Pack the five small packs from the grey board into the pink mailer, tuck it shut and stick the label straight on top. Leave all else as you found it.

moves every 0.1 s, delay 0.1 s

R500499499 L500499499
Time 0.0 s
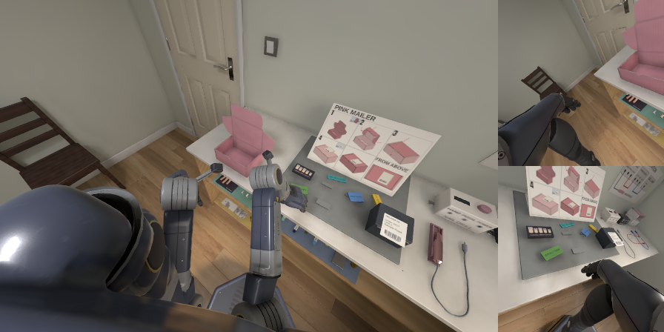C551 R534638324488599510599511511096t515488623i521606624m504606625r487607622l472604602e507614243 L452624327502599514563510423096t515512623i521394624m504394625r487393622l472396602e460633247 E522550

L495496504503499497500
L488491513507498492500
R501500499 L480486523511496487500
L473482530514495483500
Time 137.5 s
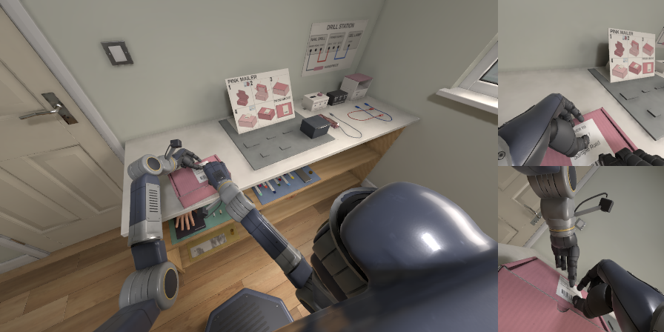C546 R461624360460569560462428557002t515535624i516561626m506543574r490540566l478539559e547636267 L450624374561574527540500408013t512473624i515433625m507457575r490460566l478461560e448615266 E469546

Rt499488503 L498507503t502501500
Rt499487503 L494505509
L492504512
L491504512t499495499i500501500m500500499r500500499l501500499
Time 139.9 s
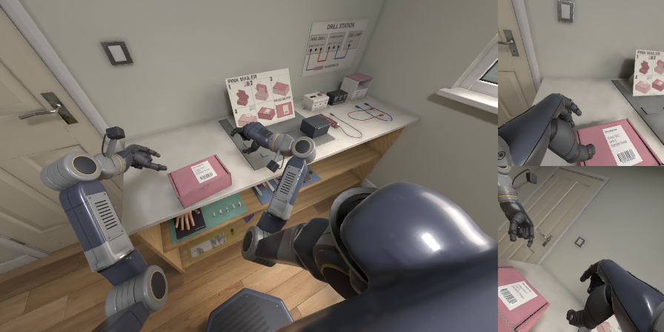C547 R493595373441569541443428539039t515510624i515584626m506543574r490540566l478539559e511625293 L425600353554574539558500419039t515491624i515416626m506457574r490460566l479461560e441617263 E469546

hold
hold
hold
hold
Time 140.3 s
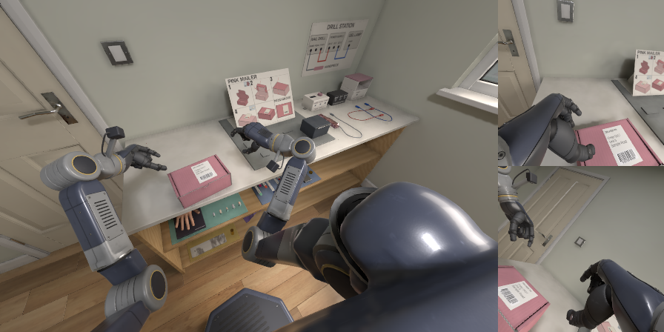C546 R493596373441569541443428539039t515510624i515584626m506543574r490540566l478539559e511626292 L425600353554574539558500419039t515491624i515416626m506457574r490460566l479461560e441617264 E469546

hold
hold
hold
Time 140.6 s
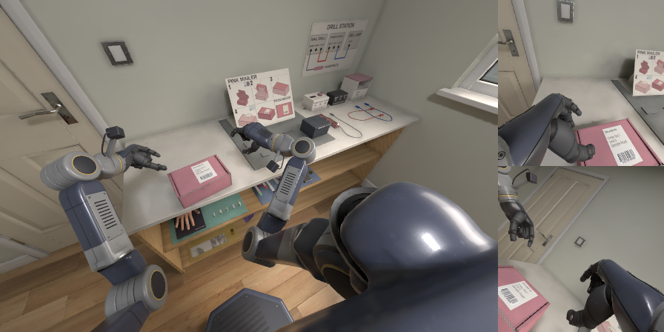C546 R493596373441569541443428539039t515510624i515584626m506543574r490540566l478539559e511626292 L425600353554575539558500419039t515491624i515416626m506457574r490460566l479461560e441616264 E469546

hold
R500499498
done
